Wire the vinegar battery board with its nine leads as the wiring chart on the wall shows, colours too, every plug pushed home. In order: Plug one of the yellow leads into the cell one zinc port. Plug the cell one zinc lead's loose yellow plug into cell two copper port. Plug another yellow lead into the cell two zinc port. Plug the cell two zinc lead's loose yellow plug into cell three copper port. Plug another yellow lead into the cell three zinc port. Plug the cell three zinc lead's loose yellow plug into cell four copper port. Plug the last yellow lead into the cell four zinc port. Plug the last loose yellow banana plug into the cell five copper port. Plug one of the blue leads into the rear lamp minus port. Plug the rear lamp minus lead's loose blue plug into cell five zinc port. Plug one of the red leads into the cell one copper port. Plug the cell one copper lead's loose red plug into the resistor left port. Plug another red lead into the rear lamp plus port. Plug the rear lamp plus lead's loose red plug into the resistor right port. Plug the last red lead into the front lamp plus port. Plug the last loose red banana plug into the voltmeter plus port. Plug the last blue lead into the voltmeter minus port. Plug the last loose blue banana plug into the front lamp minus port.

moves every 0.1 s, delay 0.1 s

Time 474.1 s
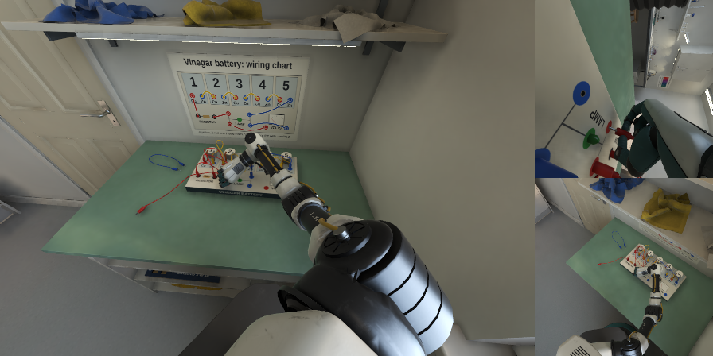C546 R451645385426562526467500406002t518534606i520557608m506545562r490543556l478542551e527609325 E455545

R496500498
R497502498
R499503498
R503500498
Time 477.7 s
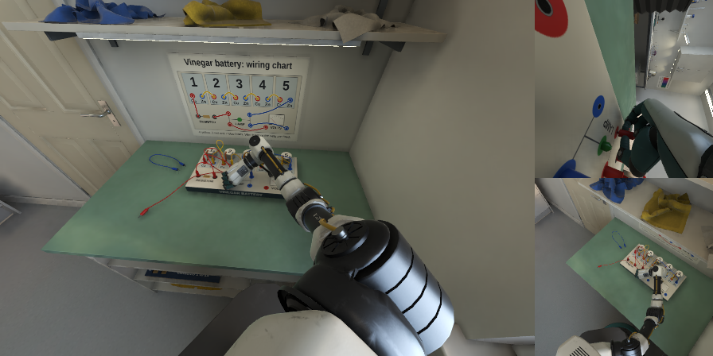C546 R455647385426562526467500406001t514535606i519557609m506545562r490543556l478542551e530609325 E455545

R500491499t499495501i499505499
R500483499t501493500i498507499m500499505r500498504l500499504
R500481499t503497500i499506499m500498507r500499503l500499503
R500484500i499502500m500499508r500498506l501498505
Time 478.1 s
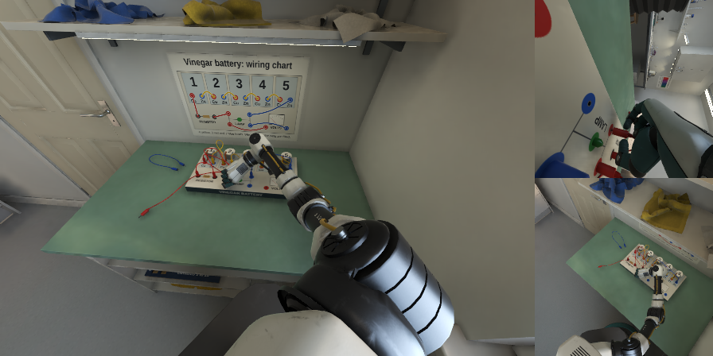C546 R455643385426562526467500406011t514529606i518564608m506544565r490541558l478541553e531609325 E455545

R500490499m500500506r500499504l500500503
R500495499i500499500m500500505l500500503
Rt501500500r500500502l500500503
Rr500500502l500500502
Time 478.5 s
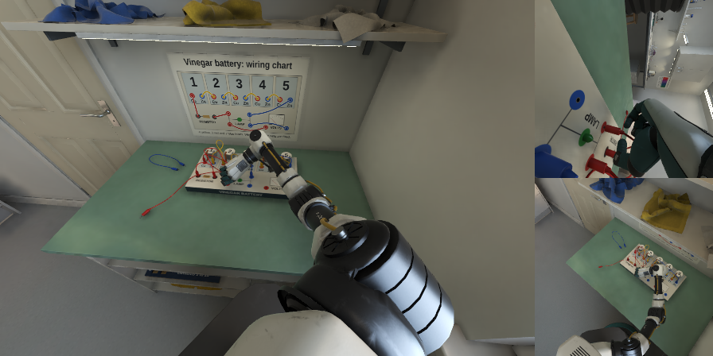C546 R455640385426562526466500406010t517529606i517565608m506543573r490540562l478540557e532608326 E455545

R500498498r500500502
Rr500500502l501500501
Rr500500502
hold
